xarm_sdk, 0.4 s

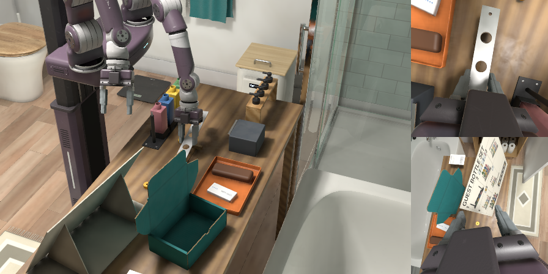R 311 -398 1192, 17 -52 -84, -95 -30 0, 69. L 411 -97 889, 9 -31 -95, -100 -4 -8, 41. Base. Camera 1095 -1588 2145, -30 74 -60, 93 38 0
right.set_servo_cartesian([311.2, -398.3, 1191.6, -179.8, -33.3, -72.7])
right.set_gripper_position(624)
left.set_servo_cartesian([411.2, -96.7, 888.8, -175.2, -18.2, -88.9])
left.set_gripper_position(374)
base.move(0.0, 0.0, 0.0)

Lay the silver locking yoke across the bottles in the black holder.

right.set_servo_cartesian([311.9, -398.7, 1191.3, -179.7, -33.3, -72.5])
left.set_servo_cartesian([384.9, -45.9, 920.2, -175.2, -5.8, -87.3])
left.set_gripper_position(242)
